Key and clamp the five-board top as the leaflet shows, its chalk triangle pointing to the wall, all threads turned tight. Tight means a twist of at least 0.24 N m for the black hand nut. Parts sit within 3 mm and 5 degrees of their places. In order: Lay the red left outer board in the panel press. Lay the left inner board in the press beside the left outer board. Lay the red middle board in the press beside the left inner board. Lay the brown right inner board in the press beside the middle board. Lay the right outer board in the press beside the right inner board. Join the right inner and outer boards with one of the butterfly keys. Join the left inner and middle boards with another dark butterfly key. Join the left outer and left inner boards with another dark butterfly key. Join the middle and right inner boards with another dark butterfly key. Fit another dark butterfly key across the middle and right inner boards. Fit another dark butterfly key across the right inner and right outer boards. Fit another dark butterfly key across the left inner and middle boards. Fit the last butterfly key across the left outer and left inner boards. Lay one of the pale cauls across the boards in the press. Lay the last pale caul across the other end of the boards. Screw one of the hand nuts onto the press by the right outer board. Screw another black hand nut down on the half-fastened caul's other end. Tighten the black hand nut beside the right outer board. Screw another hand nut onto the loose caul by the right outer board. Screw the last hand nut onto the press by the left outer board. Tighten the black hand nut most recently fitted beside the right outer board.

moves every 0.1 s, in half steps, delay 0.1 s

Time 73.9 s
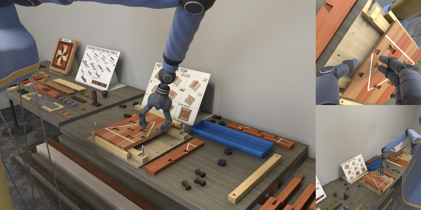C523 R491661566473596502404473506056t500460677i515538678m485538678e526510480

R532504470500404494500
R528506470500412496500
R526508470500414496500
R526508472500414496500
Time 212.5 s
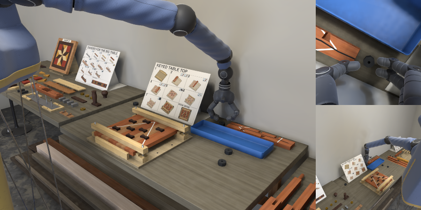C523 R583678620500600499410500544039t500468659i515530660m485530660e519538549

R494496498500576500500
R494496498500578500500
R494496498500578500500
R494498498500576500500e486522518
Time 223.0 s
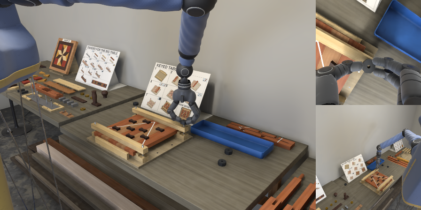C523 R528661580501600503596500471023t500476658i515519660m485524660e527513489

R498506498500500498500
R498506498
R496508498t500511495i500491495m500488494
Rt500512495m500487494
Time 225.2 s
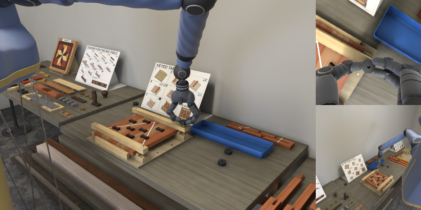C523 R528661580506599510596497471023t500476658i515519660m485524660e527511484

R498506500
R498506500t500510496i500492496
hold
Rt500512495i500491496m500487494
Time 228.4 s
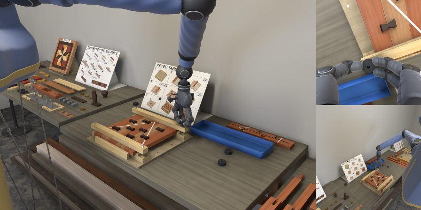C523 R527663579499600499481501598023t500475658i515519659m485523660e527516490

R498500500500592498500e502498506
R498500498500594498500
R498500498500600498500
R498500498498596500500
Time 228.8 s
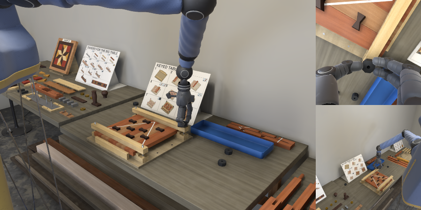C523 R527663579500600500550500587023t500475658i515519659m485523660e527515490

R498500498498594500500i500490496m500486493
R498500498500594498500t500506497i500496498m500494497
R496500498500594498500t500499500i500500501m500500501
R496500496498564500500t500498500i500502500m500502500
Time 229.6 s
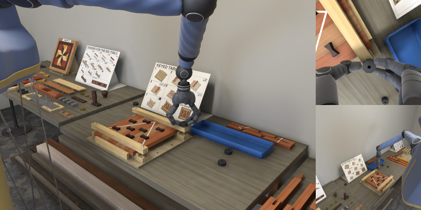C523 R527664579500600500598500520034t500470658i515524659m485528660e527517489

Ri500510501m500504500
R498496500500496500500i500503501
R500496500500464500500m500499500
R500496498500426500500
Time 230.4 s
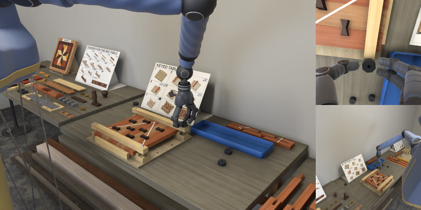C523 R527663579500600499550501587043t500467658i515532660m485532660e527516490

R498496498500406500500
R498496498500406500500e502494508
R500496498500406500500
R500496498500406500500
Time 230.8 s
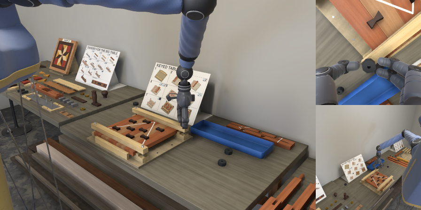C523 R528663579500600499479501598042t500467658i515532660m485532660e527515490

R498498496500406500500
R500498498500406498500
R500498498500406498500
R498496500500406500500
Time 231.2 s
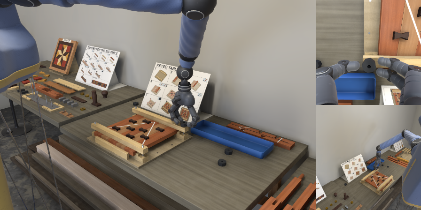C523 R528664578501600499419501559042t500467658i515532660m485532660e527515490

R498496500500406500500
R500496500500406500500
R500496500500406500500e502494510
R498496502500406500500
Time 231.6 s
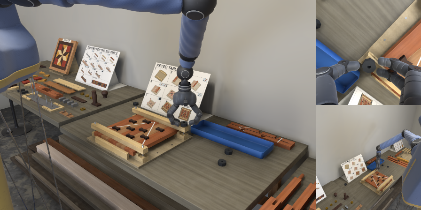C523 R528664578500600499401500489042t500467658i515532660m485532660e527514491

R498496502500406498500
R498498498500406498500
R498496500500406500500
R496496500500406500500
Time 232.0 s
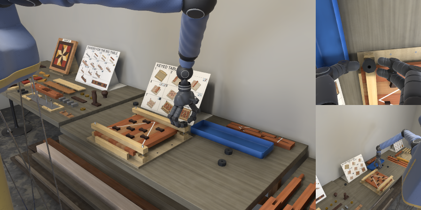C523 R529663579501600499434500425042t500467658i515532660m485532660e528514491

R496498502500408500500
R496498502500406500500
R496496500500406500500
R496496498500406500500
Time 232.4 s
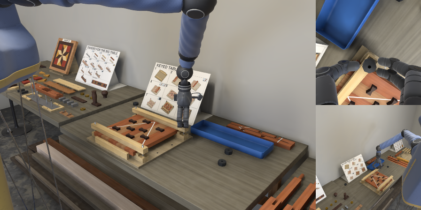C523 R528664579501600500500500400042t500467658i515532660m485532660e528514491

R496496498500406500500e502494508
R496496500500406500500t500504500i500497500m500497500
R496494502502404500500t500512500i500488500m500488500
R496498498500412500500t500508500i500492500m500492500
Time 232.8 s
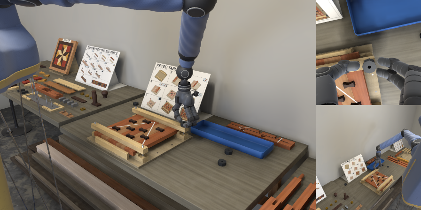C523 R528663580500600500567500426035t500471658i515529660m485529660e528513492

R496498498500444500500t500503499i500497499m500497499
R498496498500480500500t500506496i500496497m500495497
Rt500513492i500490494m500489494
Rt500515492i500489494m500488494
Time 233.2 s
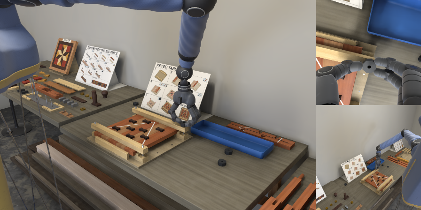C523 R528664579500600500584500446025t500476657i515522658m485524659e528513492

R498496498500506500500t500517492i500488495m500485493
R498496498500538500500i500487495m500484493
R498496498500574500500t500516493i500488496m500485494
R500498498500590500500t500512494i500490496m500487495
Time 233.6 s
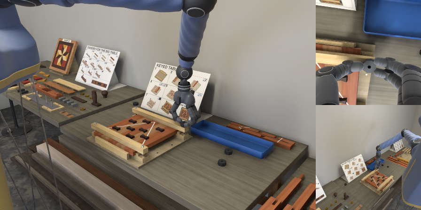C523 R528663579501600500564499424024t500477658i515522659m485525660e528514492

R500498498502592500500t500514493i500489495m500486494
R498498498502594500500t500516492i500487494m500485493
R498498498500596500500t500516491m500484492e500502504
R498498498500592500500
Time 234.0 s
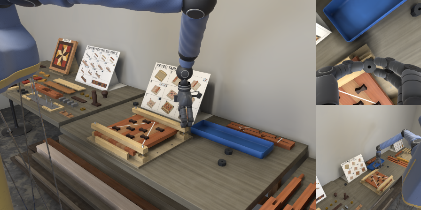C523 R528663579501600499497499400024t500477658i515522659m485525660e528514491

R498498498502592500500
R498498496502594500500
R498498496500596500500
R496498498500592500500e500502504
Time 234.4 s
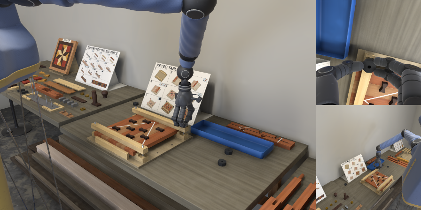C523 R529663579500600499431500427024t500477658i515522659m485524660e527515491

R496498498500592498500
R496498498500592498500
R496498498502596498500
R496498498502594498500
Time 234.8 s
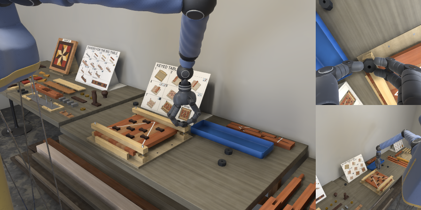C523 R529663578501600499400501491024t500477658i515522659m485524660e527515490

R494498498500594500500e502498508
R494498498500592500500
R494498500500598498500
R494498500500596498500
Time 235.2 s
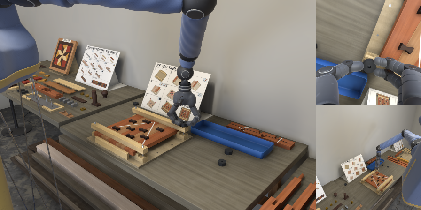C523 R528664578500600499420501560024t500477658i515522659m485524660e527515490

R494498500500594500500
R496498500500592500500
R496498500500594500500
R496498502500594500500
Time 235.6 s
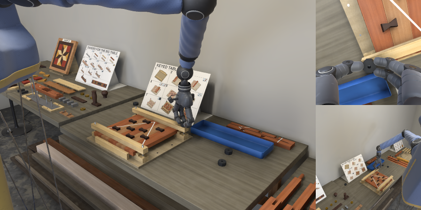C523 R528664578500600500481500598024t500477658i515522659m485524660e527515489

R496498502498592500500
R496498502498592500500
R496498502500592498500e500502506
R496498502500594498500
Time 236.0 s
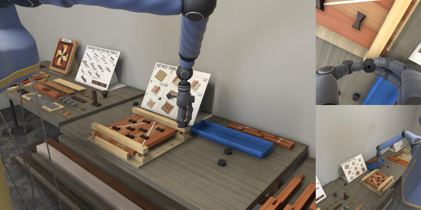C523 R527664579500600500551500586024t500477658i515522659m485524660e527516489

R498498502500594500500t500513494i500489495m500487494
R498498502500594502500t500505498i500496498m500495498
R498498500500590502500t500499500i500501500m500501500
R498498500500558500500t500498500i500502500m500502500
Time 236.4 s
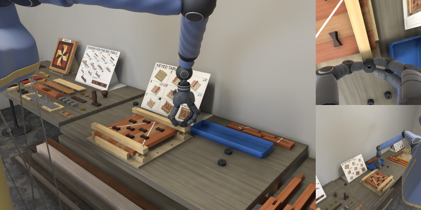C523 R527664579500600500595500532025t500476658i515522659m485525660e527516489

R498498500500520500500t500497500i500504500m500504500
Rt500496500i500505500m500505500
Rt500492502i500507501m500507500
Rt500493501m500504500
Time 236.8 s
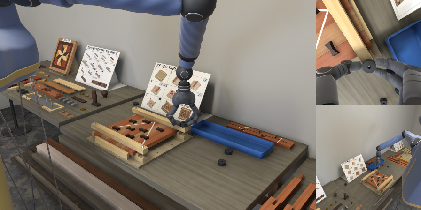C523 R527664579500600500597500523035t500471658i515527659m485530660e527517489

Rt500496500i500504501
hold
R498496498500494500500
R498496498500462500500
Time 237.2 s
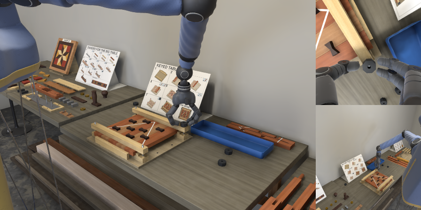C523 R527664579500600500597500525042t500467658i515531660m485532660e527517489

R498496498500426498500e502496508
R498496496500412498500
R498496498500412500500
R498498496498410500500
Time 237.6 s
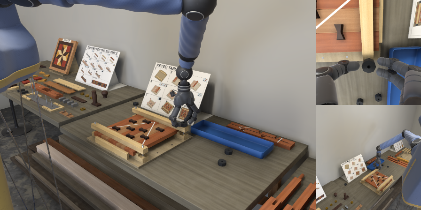C523 R527664579500600500563500577042t500467658i515531660m485532660e527516490

R498496498500410500500
R498496498500410500500
R500496498500412500500
R500498498500410500500
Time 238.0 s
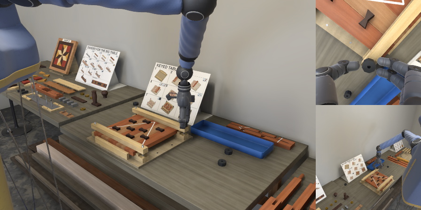C523 R528664578500600499499501600042t500467658i515531660m485532660e527516490

R498498498500408500500
R498496498500410498500e502494510
R500496498500410498500
R500496500500410500500
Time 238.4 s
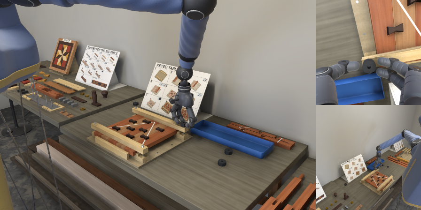C523 R528664578501600499434501575042t500467658i515531660m485532660e527515491

R498498498500412500500
R500496500500410500500
R500496500500410500500
R498496500500410500500
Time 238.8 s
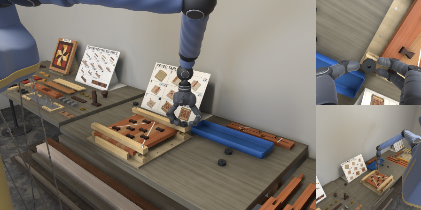C523 R528664578500600499401500515042t500467658i515531660m485532660e527515491

R498496500500412498500
R498496502500412498500
R498496502500410500500
R498496500500408500500
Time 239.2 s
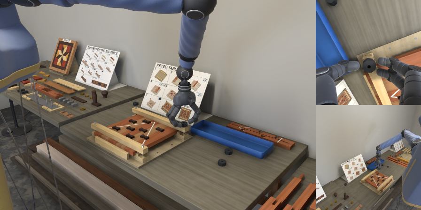C523 R528664579501600499415500448042t500467658i515531660m485532660e527515491

R498496500500410500500e502494508
R498496500500410500500
R496496502500412500500
R496498500500410500500
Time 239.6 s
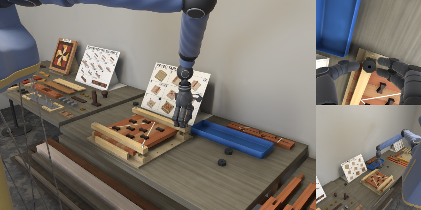C523 R528664579501600499469500405042t500467658i515531660m485532660e528514492

R496498500500412500500
R496496500500410500500
R496496500502410500500
R496496498502410500500
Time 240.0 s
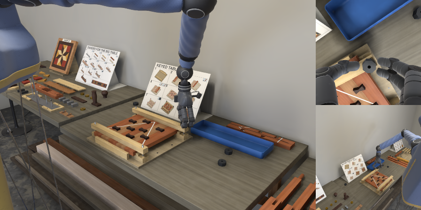C523 R528664579500600500545500411042t500467658i515531660m485532660e528514491

R496496498500410500500t500506500i500496500m500496500
R496496500500410500500t500507500i500488500m500488500
R496498500500416500500m500488500e502494510
R496498498500450498500i500495500m500495500
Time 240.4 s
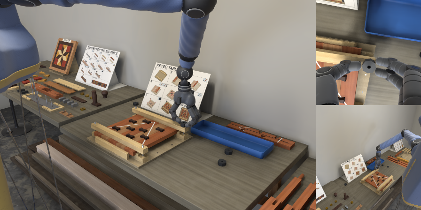C523 R528664579500600500587500451028t500473658i515523660m485524660e528513492

R496494500500484500500t500498501
R496496500500498500500t500503498i500496498m500494497
Rt500509495i500490495m500489495
Rm500490495
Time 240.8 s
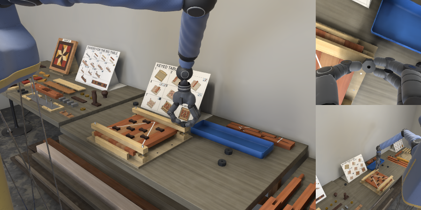C523 R528664579500600500591500458025t500474658i515521660m485523660e528513492

R496494500500508500500t500510495i500489495m500488495
R496494500500540500500t500512494i500488494m500487494
R496496500502574500500t500514493i500487493m500485493
R496496502502588500500i500486493m500485492
